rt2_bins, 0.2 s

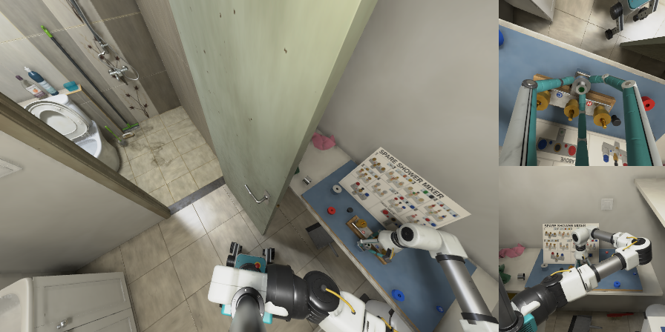R 255 -548 935, 0 0 -100, 85 52 0, 33, tips 0 -24 198, 20 10 199, -19 12 199. Base. Camera 90 -2 1831, 50 8 -86, 15 -99 -1

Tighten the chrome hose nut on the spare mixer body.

0 128 128 128 128 128 120 204 128 126 129 129 129 128 127 128 128 128 128 128
